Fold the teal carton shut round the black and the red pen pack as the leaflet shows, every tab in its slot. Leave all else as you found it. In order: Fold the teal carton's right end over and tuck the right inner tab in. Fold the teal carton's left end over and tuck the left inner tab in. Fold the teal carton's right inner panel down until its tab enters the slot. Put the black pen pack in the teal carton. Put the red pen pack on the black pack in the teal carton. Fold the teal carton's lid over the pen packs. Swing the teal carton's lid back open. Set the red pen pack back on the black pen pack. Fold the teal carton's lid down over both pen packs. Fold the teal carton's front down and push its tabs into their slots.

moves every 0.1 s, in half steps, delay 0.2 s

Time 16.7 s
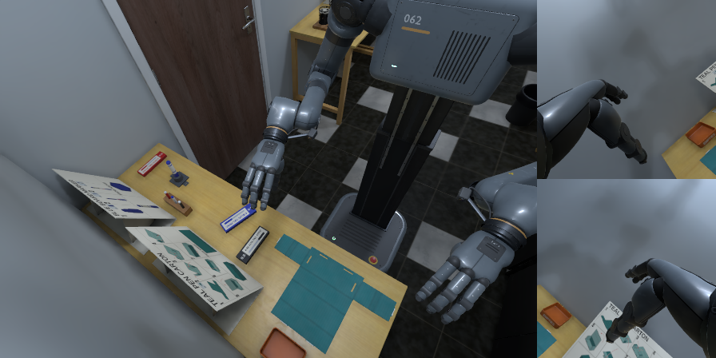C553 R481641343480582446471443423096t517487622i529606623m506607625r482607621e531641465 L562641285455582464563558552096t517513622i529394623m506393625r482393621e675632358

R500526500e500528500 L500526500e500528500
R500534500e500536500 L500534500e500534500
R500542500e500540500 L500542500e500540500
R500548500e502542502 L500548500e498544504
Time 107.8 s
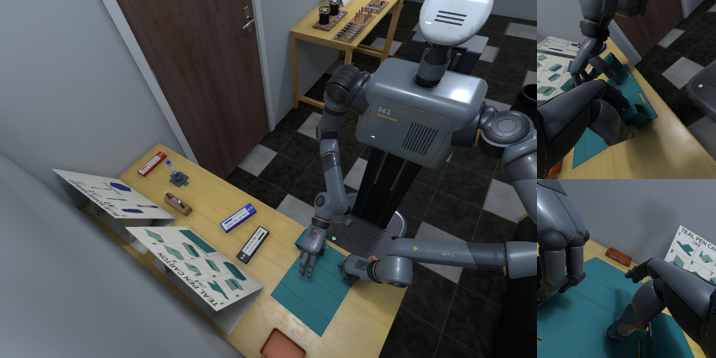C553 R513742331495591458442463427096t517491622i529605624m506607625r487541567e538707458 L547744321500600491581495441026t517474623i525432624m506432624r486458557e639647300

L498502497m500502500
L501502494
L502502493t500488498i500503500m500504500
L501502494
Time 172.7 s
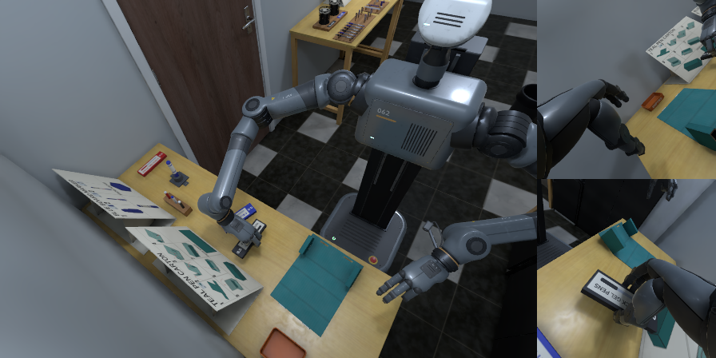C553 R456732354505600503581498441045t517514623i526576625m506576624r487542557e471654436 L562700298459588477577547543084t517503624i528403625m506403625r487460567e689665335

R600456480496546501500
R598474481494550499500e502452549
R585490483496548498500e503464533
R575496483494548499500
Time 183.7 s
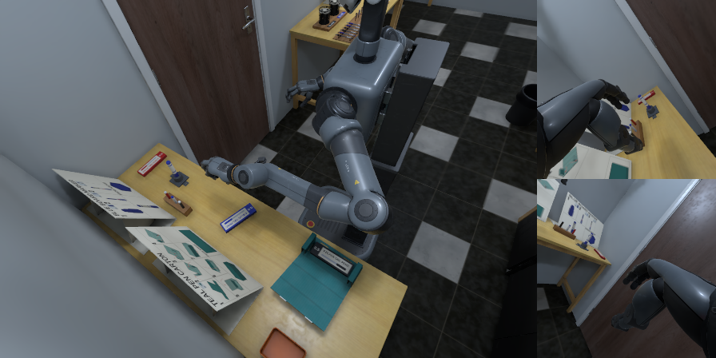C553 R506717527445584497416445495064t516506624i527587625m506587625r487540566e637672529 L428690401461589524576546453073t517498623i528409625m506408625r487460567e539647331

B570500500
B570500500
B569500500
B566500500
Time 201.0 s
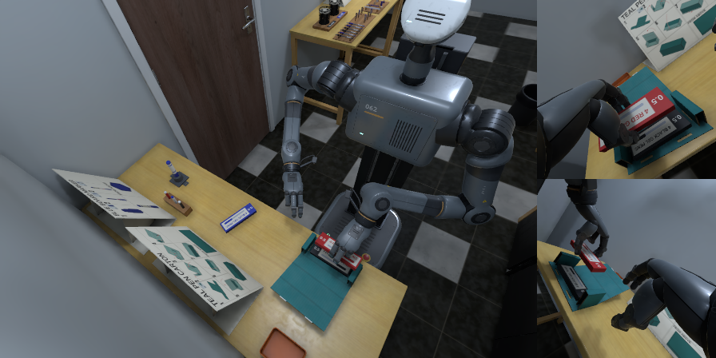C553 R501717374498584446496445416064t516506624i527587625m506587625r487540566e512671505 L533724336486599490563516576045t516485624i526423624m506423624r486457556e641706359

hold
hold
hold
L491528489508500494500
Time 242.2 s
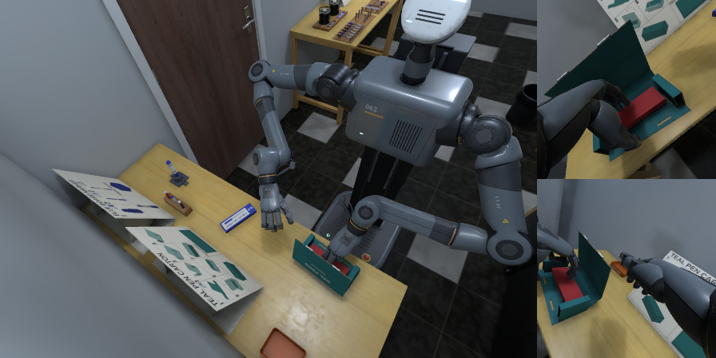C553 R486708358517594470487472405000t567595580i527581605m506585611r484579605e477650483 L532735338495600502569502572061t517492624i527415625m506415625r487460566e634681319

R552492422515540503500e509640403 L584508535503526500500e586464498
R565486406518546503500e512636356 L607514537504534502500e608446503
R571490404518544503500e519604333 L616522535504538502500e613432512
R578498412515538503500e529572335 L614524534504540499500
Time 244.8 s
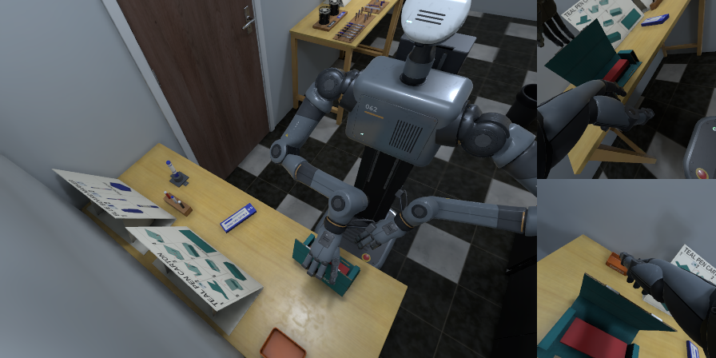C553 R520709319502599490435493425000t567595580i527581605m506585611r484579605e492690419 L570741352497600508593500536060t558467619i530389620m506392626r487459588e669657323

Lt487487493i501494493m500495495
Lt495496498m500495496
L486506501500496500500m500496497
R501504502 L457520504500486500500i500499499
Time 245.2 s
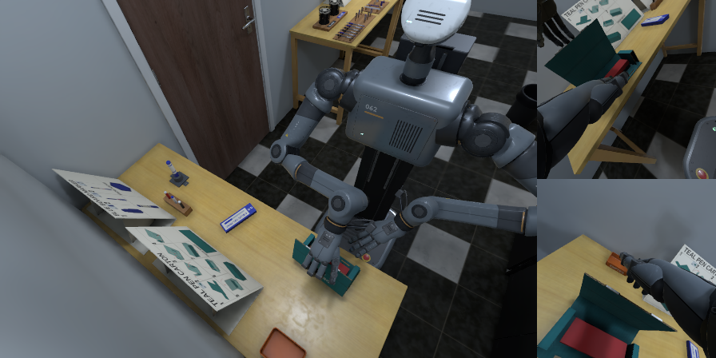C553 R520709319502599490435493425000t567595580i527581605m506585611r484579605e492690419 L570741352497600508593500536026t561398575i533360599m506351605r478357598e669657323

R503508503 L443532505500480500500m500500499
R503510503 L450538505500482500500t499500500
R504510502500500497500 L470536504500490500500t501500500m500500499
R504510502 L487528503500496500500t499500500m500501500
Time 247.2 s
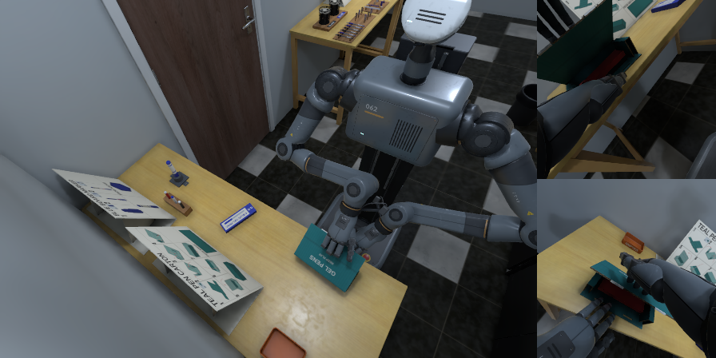C553 R538722340510599497434504425000t567595580i527581605m506584611r484579605e498698431 L557756353493600505588503548029t558397574i533358596m506345596r478354594e658677326

Rm500501500 Lm500504505r501504505
Lm500504506r501504506
Lm500504506
Rm500501501 Lm500505507
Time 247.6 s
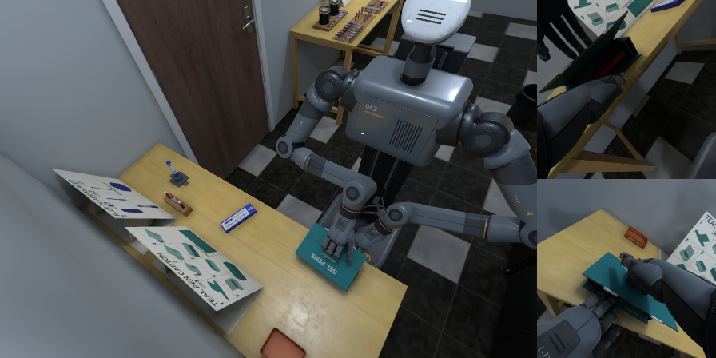C553 R539728342510599498434505425000t567595580i527581605m506584610r484579605e498698434 L557756353493600505588503548029t558397574i533357596m506345596r478354594e658677326

R488504502500490500500 Lr501505506
R474506503500478497500 Lm500506507
R463508505499470496500e452470536 Lm500506507r501505506
R459508507498468494500e450464540 Lm500506508
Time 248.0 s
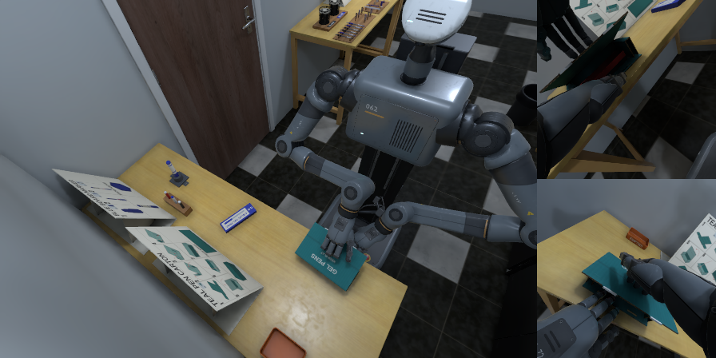C553 R537728342510599498439505421000t567595580i527581605m506585611r484578605e497698435 L557756353493600505588504548029t558397574i533357596m506345598r478355596e658677326

R461508506498468494500e456464541 Lr501506506
R461508506497468497500m500500501e460462537 Lm500505507
R461508506499468496500 Lm500507508
R461508506499470493500 Lm500506507
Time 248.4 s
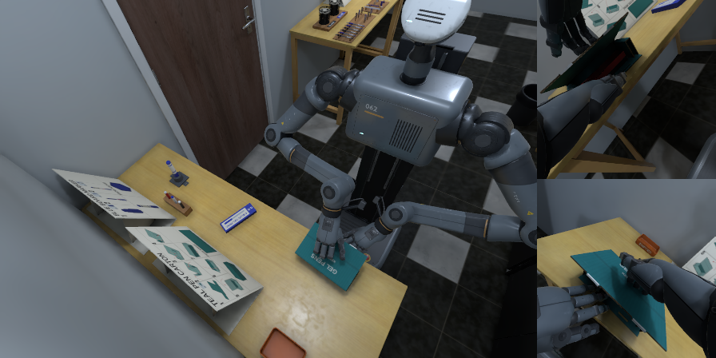C553 R529730343514599500460505409000t567595580i527581605m506585611r484579605e487691443 L557756353493600505588504548029t558397574i533357596m506345599r478356597e659677326

R461510506499470493500m500499500 Lr501505506
R459510507499470493500 Lm500506507
R459512507499468493500 Lm500507507
R459512507499470493500
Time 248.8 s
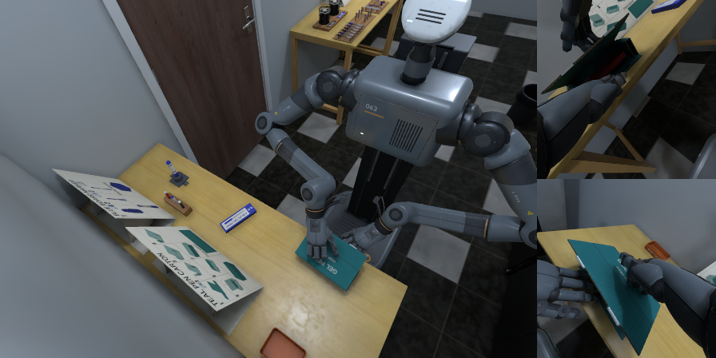C553 R521731345517598503483505402000t567595580i527581605m506585611r484579605e479682450 L557756353493600505588504548029t558397574i533357596m506345600r478356597e659677326

R468512511501474494500 Lm500508508r501505505
R483512517500482497500
R496512521502490499500 Lm500508509
R509510521 Lm500508509
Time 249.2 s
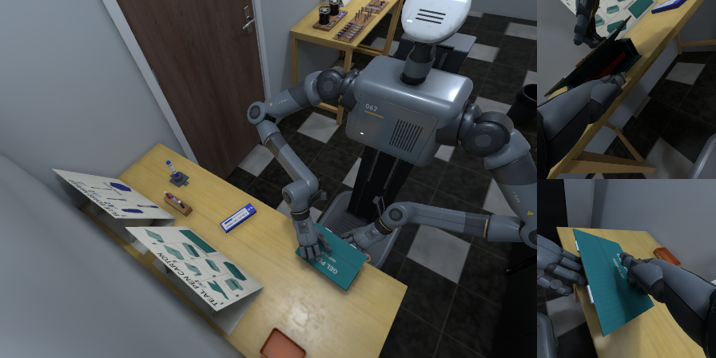C553 R514733347520598505505504400000t567595580i527581605m506585611r484579605e473672453 L557756353492600505588504548029t558397574i533357596m506346600r478356598e659677326

R515510519 L508502504r501504504
R514510517 L512486506m500509509
R509512511 L525476506505504493500
R505516506 L541472500503510495500r500500501
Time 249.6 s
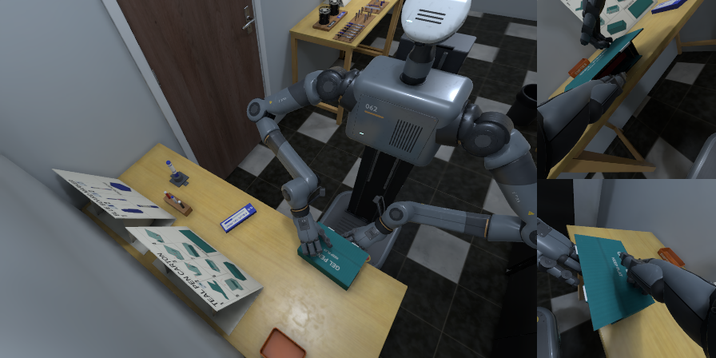C553 R516734351521598506508504400000t567595580i527581605m506585611r484579605e473670456 L558755353493600505588503548028t558397574i533358596m506348602r478358599e659677326

R504518505 L554476497503518497500m500504504r500497497
L563486493502524499500m500498499
Rm500500503 L571490486502526499500m500493494
L572490481502526499500m500493492r500497496
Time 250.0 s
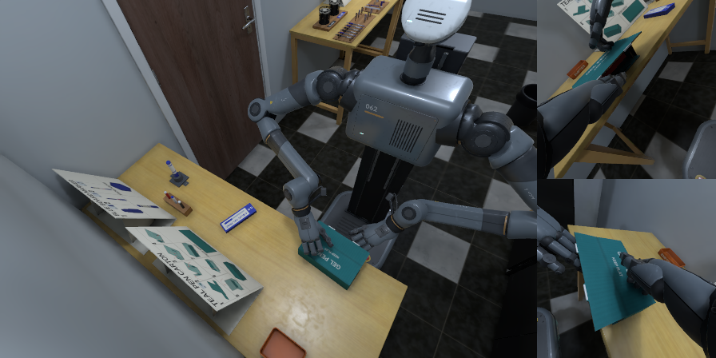C553 R516735351520598505508503400000t567595580i527581605m506584609r484579605e473671457 L568750353496600508592501539024t558397574i533357596m506356610r478359600e665668324

R502512506m500500504 L565484473500524500500m500495495
L558478461500522500500m500498497
Rm500500503 L548472451502518499500
L537466444502514499500m500499498r500500501
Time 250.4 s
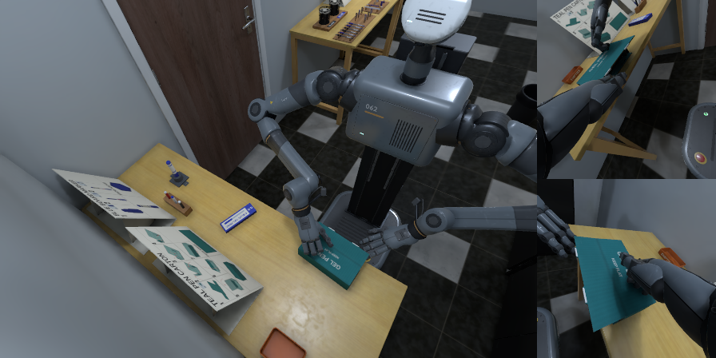C553 R516735352520598505508503400000t567595580i527581605m506585610r484578605e473671457 L583746348498600508598501521028t558397574i533358596m506347602r478356596e675649326

L515458449m500497497
Rm500501503 L489448458500496500500
L467444465500488500500
L458444470500484500500m500499498
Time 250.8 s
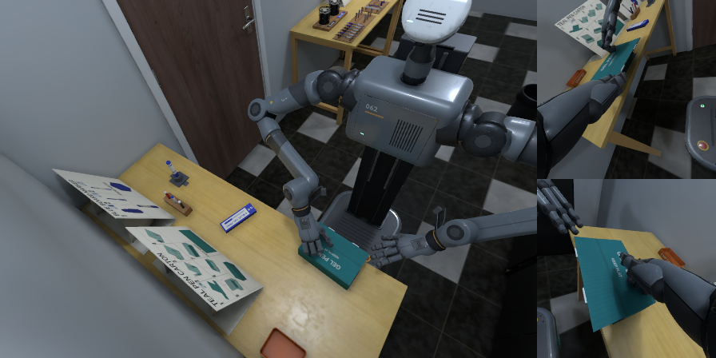C553 R516735352520598505508503400000t567595580i527581605m506584610r484578605e473671457 L589739338499600509599500512028t558397574i533358596m506348603r478355596e679633328

L467458481500488500500m500500499
Lm500501500
L496498498
hold
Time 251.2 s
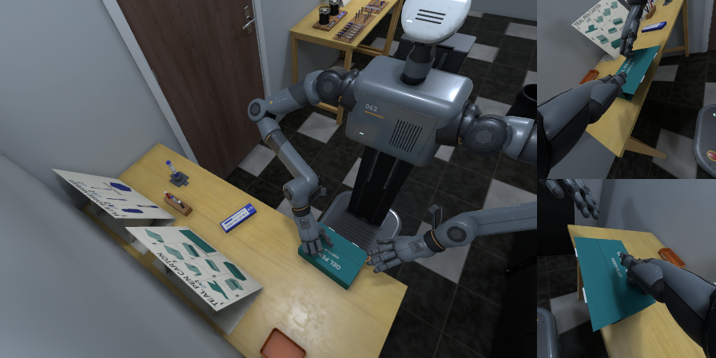C553 R516735352520598505508503400000t567595580i527581605m506585611r484578605e473671457 L582728332498600509598500522028t558397574i533358596m506346601r478355597e677626327

hold
L500500500t505502502i500502503m500500501
Lt520521513i499510512m500507508r500503503
Lt520549531i498520518m500521516r501510510
Lt496576544i497527521m500529518r502523518
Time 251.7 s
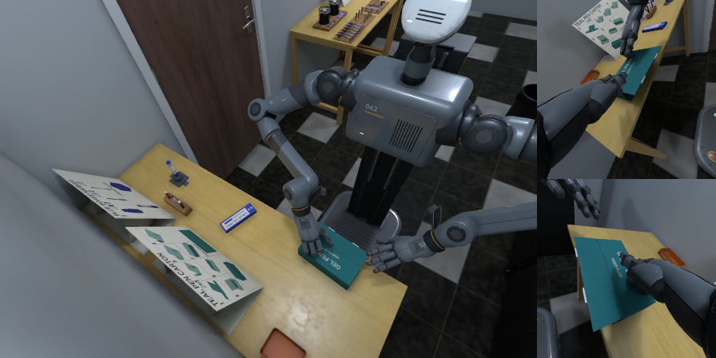C553 R516735352520598505508503400000t567595580i527581605m506585611r484578605e473671457 L581728331498600509598500522028t558397574i533358596m506347601r478355597e677627326

Rm500502503 Lt453588537i497525515m500530514r503525517
Lt441569518m500525508
Lt461538502m500515503r501515506
Lt486517496i500503501r501510504
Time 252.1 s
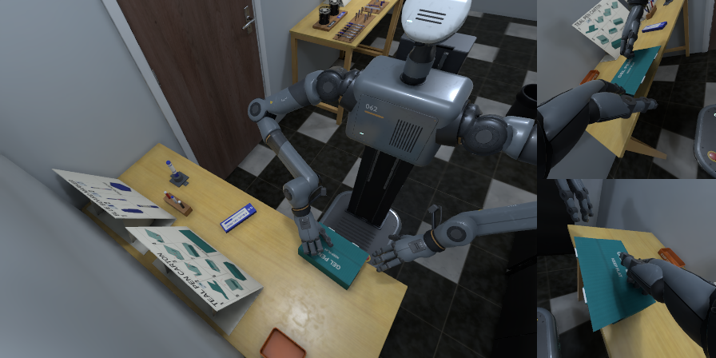C553 R516735352520598505508503400000t567595580i527581605m506585611r484578605e473671457 L581728331498600509598501522075t562474621i530386620m506378621r480377615e677626326

Lt492506498
L480498501497492505500
L447494504493480513500r500501500e489542480
L425490506491472520500e477564472
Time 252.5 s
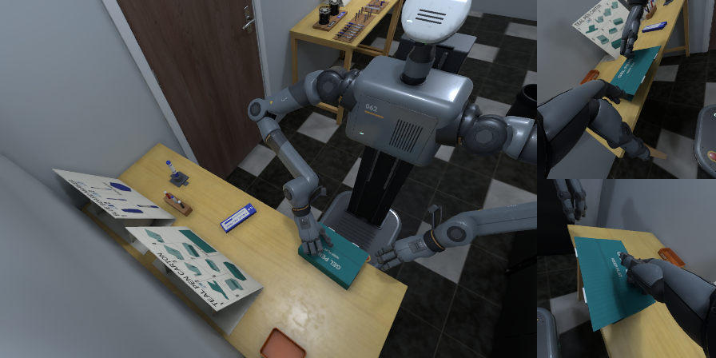C553 R516735352520598505508503400000t567595580i527581605m506585611r484578605e473671457 L581728331498600509598501522096t521512622i529394623m506393624r482392621e677626326

L420488506488472523500
L423490506488472523500
L423490506488470523500
L423490506489472522500
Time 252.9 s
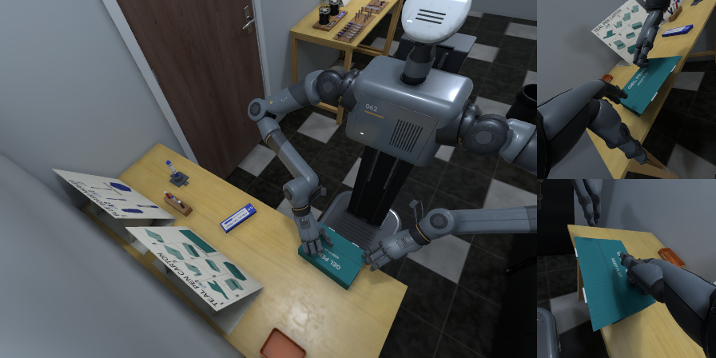C553 R516735352520598505508503400000t567595580i527581605m506585611r484578605e473671457 L567726332484599500591515538096t517513622i529394623m506393624r482393621e673639321

L421490507489472522500
L425498506489470522500e433606503
L433508506488470520500e428600512
L446522503490470516500
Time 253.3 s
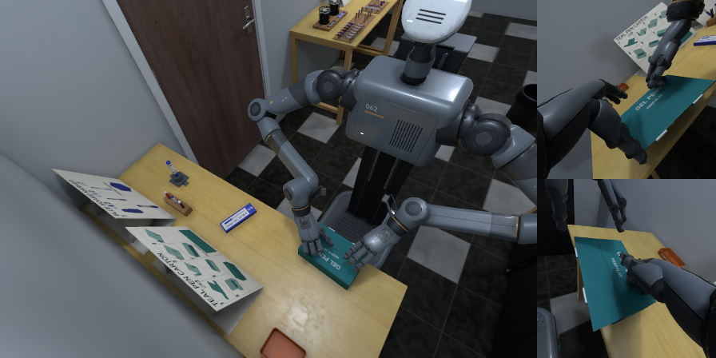C553 R516735352520598505508503400000t567595580i527581605m506585611r484578605e473671457 L549723333469594486577533555096t517513622i529394623m506393624r482393621e662662319

L464540500493470511500
L482546497495478504500
L491538495
L492534491502500499500
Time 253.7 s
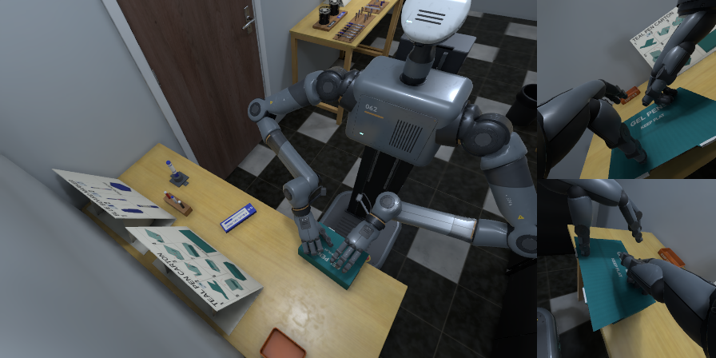C553 R516735352520598505508503400000t567595580i527581605m506585611r484578605e473671457 L538726333463589473560545566096t517513622i529394623m506393624r482393621e648682324

L490536488505502496500t502499501
L486538483511502491500t503499501e485498491
L482538478517502486500e480492485
L481536477521502481500t503498501
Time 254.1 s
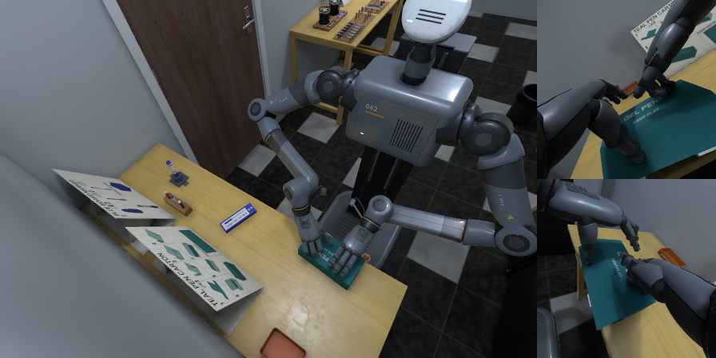C553 R516735352520598505508503400000t567595580i527581605m506585611r484578605e473671457 L535734332465589471556544570096t515514621i529394623m506393624r482393621e645685326

Rm500501502 L480532478522504480500
L486522483517502486500t502494502
Lt502492503
L498504494t502490504
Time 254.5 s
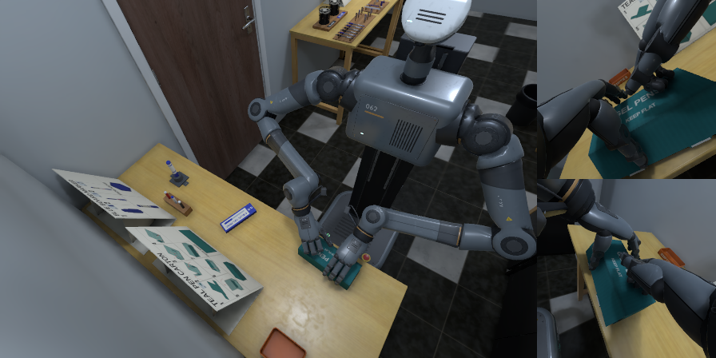C553 R516735352520598504508503400000t567595580i527581605m506585611r484578605e473671457 L532741329478597487562524575096t517518620i529394623m506393624r482393621e641683322

Lt502489504
Lt502488504
Lt502487504
Lt502487504
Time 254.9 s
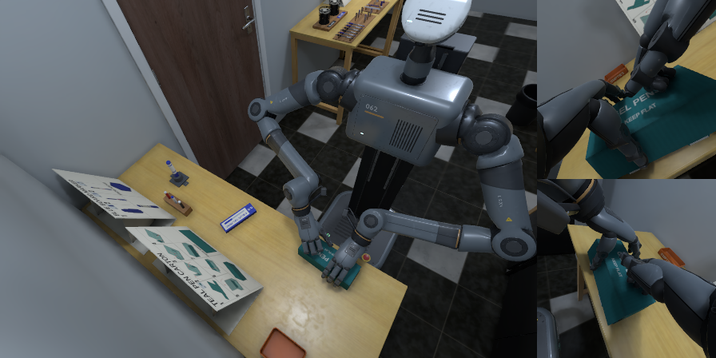C553 R516735352520598505508503400000t567595580i527581605m506585611r484578605e473671457 L531742328480598490562520576096t517518620i529394623m506393624r482393621e640683322

hold
hold
hold
hold
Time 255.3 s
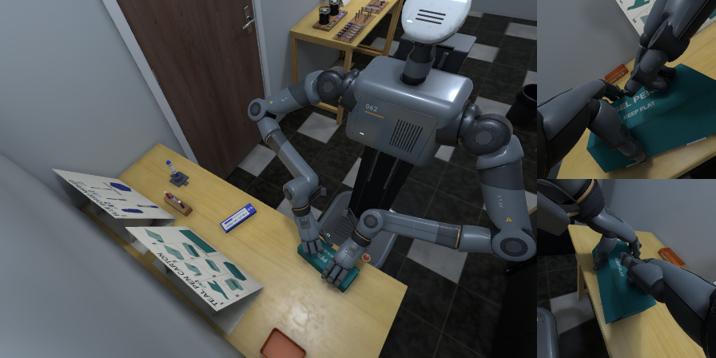C553 R516735352520598505508503400000t567595580i527581605m506585611r484578605e473671457 L531742328480597490562521576096t517513622i529393623m506393624r482393621e640683322

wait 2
Li500501500
hold
Lt501492502
Li500502501
L497502497500500500500t501489503i499505502m500502500r500502500
R504504505 L499504498502502499500t500493502m500508500r501507500
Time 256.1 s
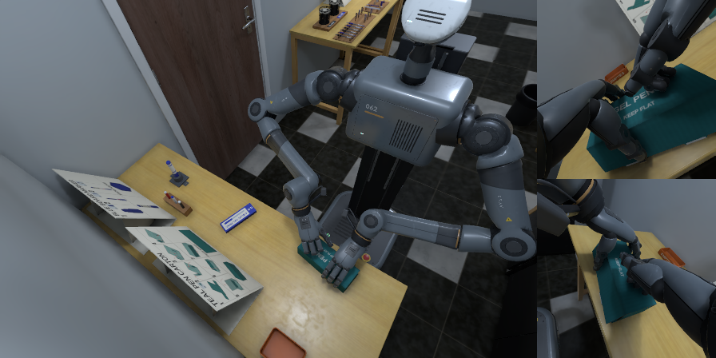C553 R516735352520598505508503400000t567595580i527581605m506585611r484578605e473671457 L531742328480597490562521576096t517512622i529394623m506393624r482393621e640683322

R503492507504498499500 L501508502505502496500t500494502m500512500r501512500
R509486511m500501502 L503508503m500512500r500499500
R512484511m500499500 L503508503503500497500t500492502i500505501m500499500r500501501
R513488513m500499498 L503508503503500497500t500483504i499508503m500500501r500502501
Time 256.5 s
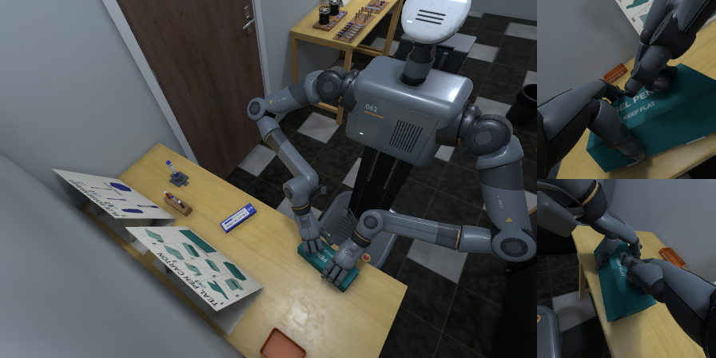C553 R517734353520598506509504400000t567595580i527581605m506586613r484578605e473670457 L531742328481598491563519576096t517513622i529395624m506401624r482398620e640683322

R510494512m500499498 L503508500503502495500t501476504i499512503m500503501
R506500508 L502506499505502493500t501474504i499515504m500507501r500504501
R503502503 L500506500506502495500i499516503m500507500r500505501
L500506500506502495500t500484502i499515503m500507500r500505501
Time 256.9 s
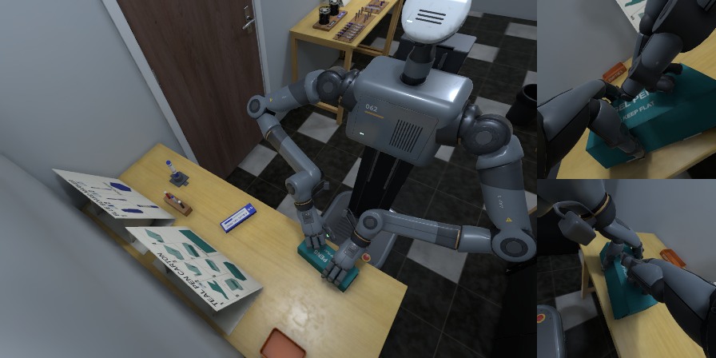C553 R519732356520598506509505400000t567595580i527581605m506585611r484578605e473669459 L531742328483598493563517576091t517505624i529396624m506400625r482397621e639682321

L503506500507502492500r500505501
L503506500508502491500
L501506502508502494500
L503506503506502495500
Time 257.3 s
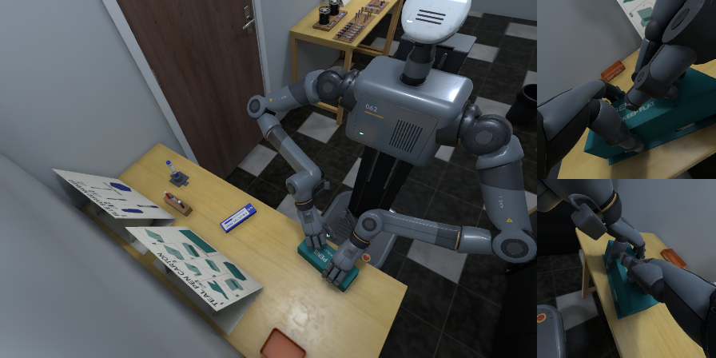C553 R519732356520598507509505401000t567595580i527581605m506585611r484578605e473669460 L531742328485599496564512576082t517500625i528400625m506402625r483400622e639682320

L504506502
L504506502
hold
hold
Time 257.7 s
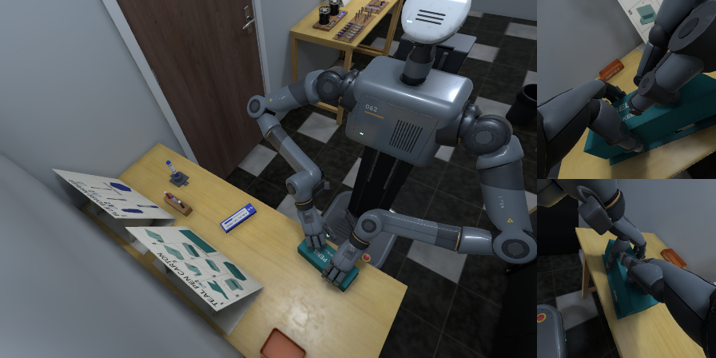C553 R519732356520598507509505401000t567595580i527581605m506585611r484578605e473669460 L531741328487599499564509576082t517500625i528401625m506403625r483400622e638681320

hold
hold
Lt499487501i500511502
R498500501
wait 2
R500502500 L502508499
R500506500 L498510494t499480501i500514502m500508500r500505501
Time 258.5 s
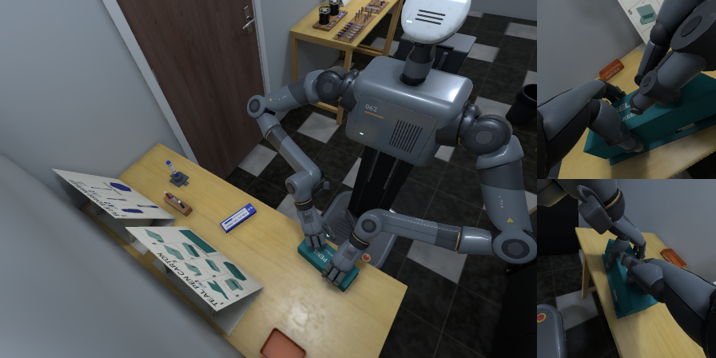C553 R519732356520598507509505401000t567595580i527581605m506585611r484578605e473669460 L531741328487599499564509576081t517500625i528401625m506403625r483400622e638681320

R500508500 L499512496t499477501i500515502r500505501
R499508498 L500512497500500497500t499475500i500516502m500509500r500505500
R500508497 L502514499499500498500i500515502r500505500
R499510498 L502514499498500501500t501476500i500514502m500509500r500505500
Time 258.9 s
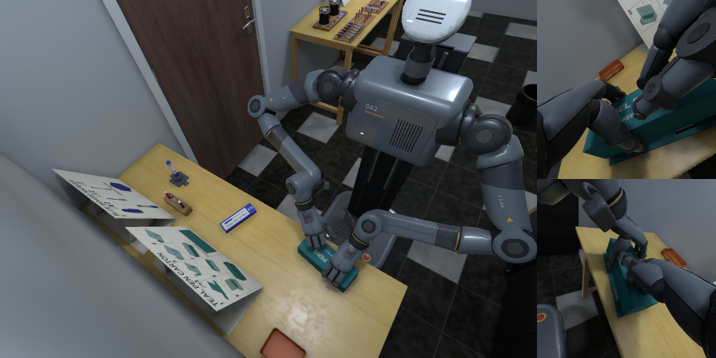C553 R519733356520598507509505400000t567595580i527581605m506585611r484578605e473670460 L530741327487599498564510576079t516499625i528404625m506404625r483401622e638681320

R499512498 L503514500498500501500i500514501r500506501
R499512498e499500496 L503514500497500500500i500514501r500506501
R497512500 L503514500497500500500i500513501r499506501
Rm500502502 L503512497498500501500i500512502r499506501
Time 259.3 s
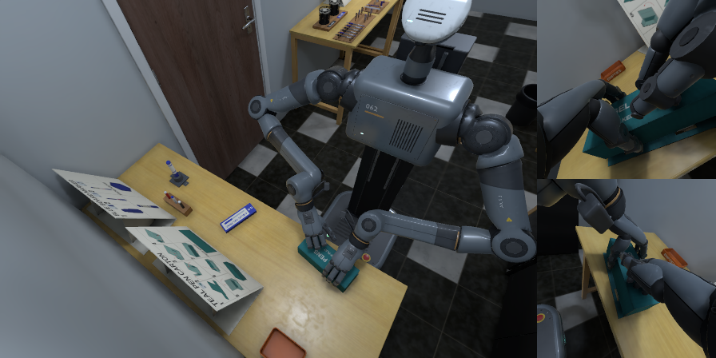C553 R520734356520598506509504400000t567595580i527581605m506583609r484578605e474670460 L530742327484599496563514576078t516500625i528405625m506405625r483402622e638682321

R497510500m500503503 L503512497i500511502r499506501
Lt502475500i500512502r499505501
Rm500504503 Li500513501r499505500
Li500513501r499505500
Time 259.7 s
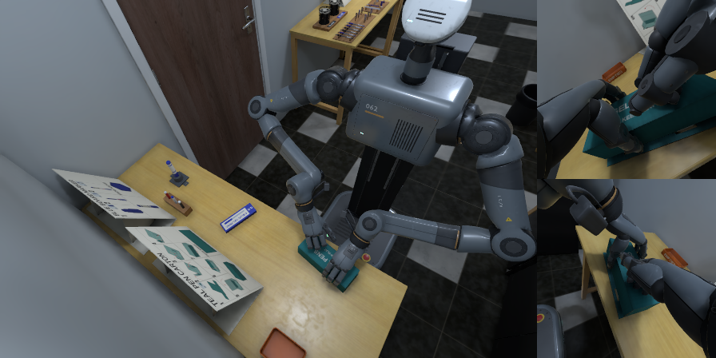C553 R520735356520598506509504400000t567595580i527581605m506583610r484578605e473670459 L530742327482598493563516576079t516500624i528404626m506405625r483402622e639683321

Rm500505503 Lt501481501i500510501m500506500r499504500
Lt500494501i500502501m500502500r500501501
R497508500m500506504 Lt500501500i500498500m500499500r500499501
Lt500501500i500499500m500499500r500499500
Lt500500501i500500501m500498500r500499500
Rm500505502 Lt500500501i500503502m500498500r500498500
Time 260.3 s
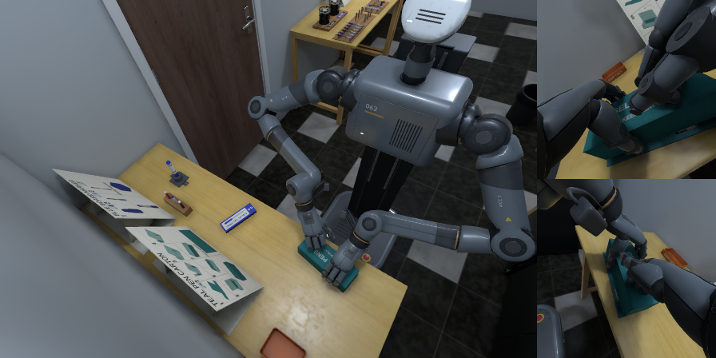C553 R519735356520598506509504400000t567595580i527581605m506583610r484578605e473670460 L530742327482598493563517576081t516501624i528403625m506404625r483401622e639683321

Li500502501
Rm500505502 Lt501496501
Lt502500500i500501501r500501500
R500504500 Lt502497501i500503501m500501500r501506499
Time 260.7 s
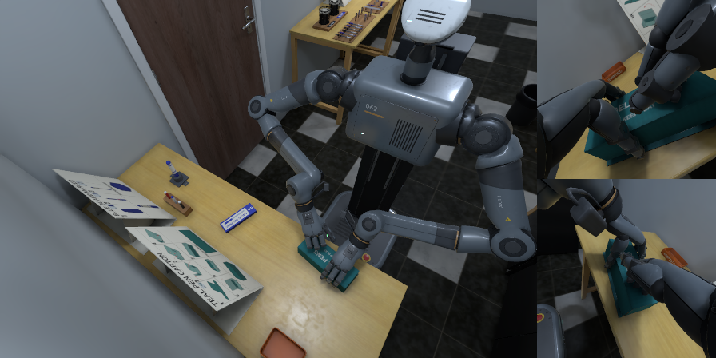C553 R519735356520598506509504400000t567595580i527581605m506585611r484578605e473670460 L530743327483598494563516576092t515507623i529396624m506402625r482398622e639683321

R500502500m500505501 L503506500t501495501i500504501m500502500
Rm500505501 Lt500497501i500503501r500499500
R499500498 Lt499499500i500502501m500501500r500501501
Rm500503501 Lt499501500i500501500m500499500
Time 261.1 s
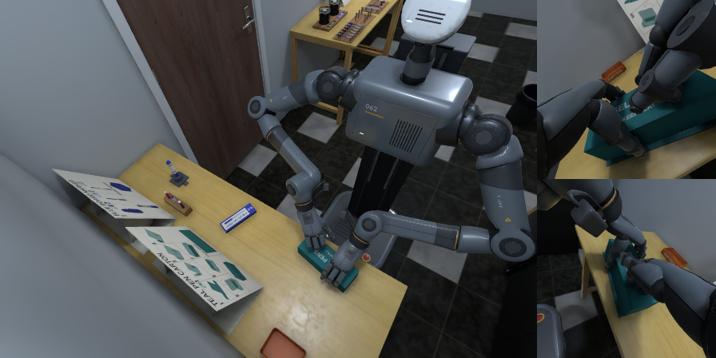C553 R519735356520598506509504400000t567595580i527581605m506586612r484578605e473670460 L530743327483598494563516576090t516506624i529396624m506403625r483401621e639683321

R502498499 Lt500501500r500501500
Rm500501500 Li500502501r500499500
Rm500499500 Lt500497501i500502501
R500500500m500496499 Lt500494502i500503501m500501500r500501500
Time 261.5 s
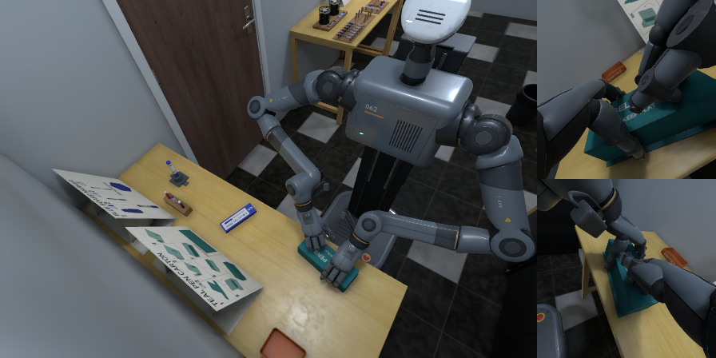C553 R519734356520598506509505400000t567595580i527581605m506589612r484578605e473670459 L530743327483598494563516576093t515509623i529395624m506402625r483401621e639683321

Li500503501r500501500
Li500504501
Lt500498501r500501500
Lt499500500i500502501
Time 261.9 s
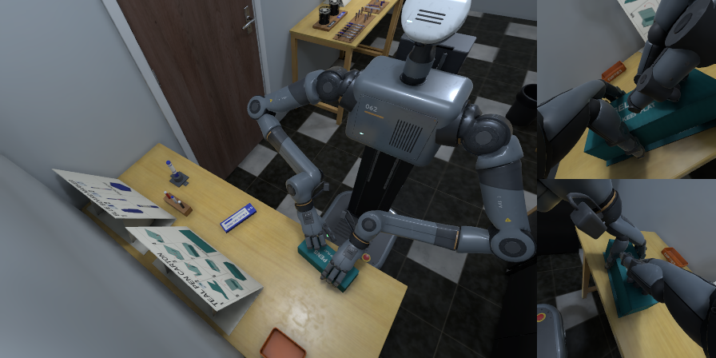C553 R519734356520598507509505401000t567595580i527581605m506586612r484578605e473670459 L530743327483598494563516576091t516507624i529395624m506403625r483400621e639683321

R500504500 Lm500499500
R500510500 Lt500499500i500501500
R500514500 Li500502501
R500516500
R500518503 Lt502498501i500503501m500502500
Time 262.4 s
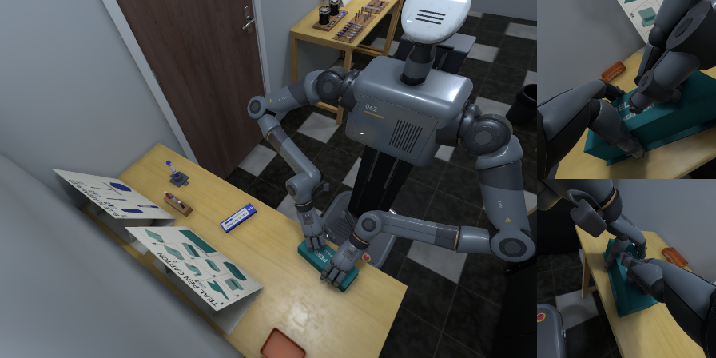C553 R519735356520598506509505400000t567595580i527581605m506585611r484578605e473670459 L530743327483598494563515576092t515507623i529396624m506402625r483400621e639683321

R498520504 Lt502499501
R498520504r500501501 Lt501501500i500505501m500497500r500499500
R498522504m500503503r500502501 Lt501501500m500496500
Lt501501500i500505501m500496500r500499500
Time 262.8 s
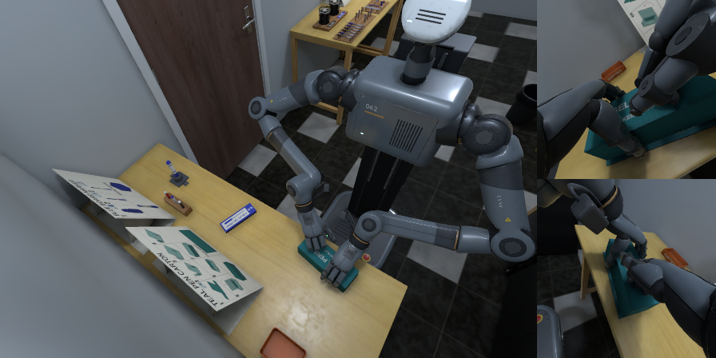C553 R519736356520598505509503400000t567595580i527581605m506583609r484578605e474671460 L530743327483598494563516576091t516506624i529396624m506403625r483400621e639683321

Rm500504504r500503502
Rm500504505
Rm500505505 Li500504501m500501500
Rr500504502 Lr500500501
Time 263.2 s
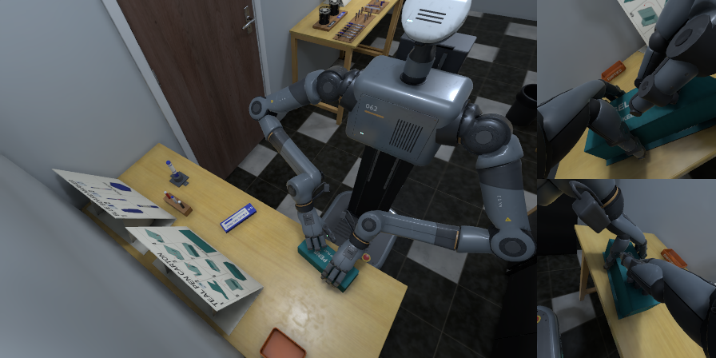C553 R519736355519598504509502400000t567595580i527581605m506583608r484577604e474671460 L530743327483598494563515576093t517508623i529398624m506399625r482398621e639683321

R498510504m500506505
R498498504m500506506r500504502
R498484504m500506505 Lr500501500
R498476501r500499500 Li500504501
R502480499m500502500r500498499 Lt500499500r500501500
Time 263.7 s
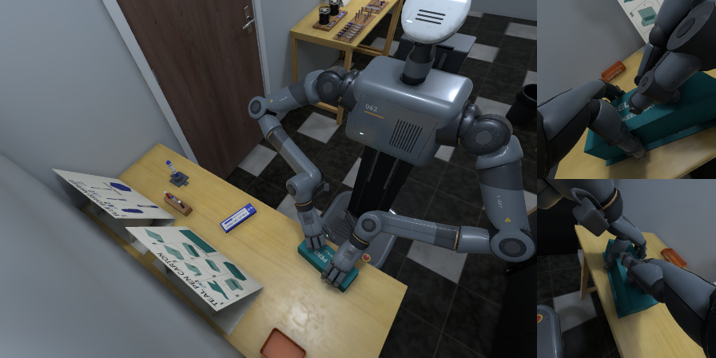C553 R519735356520598505509504400000t567595580i527581605m506585613r484581607e474671460 L530743327483598494563515576093t517508623i529399624m506399625r482398621e639683321

Rm500497497
Rm500496497
hold
R498494501m500499499 Lt500501500i500500501m500498500r500498500
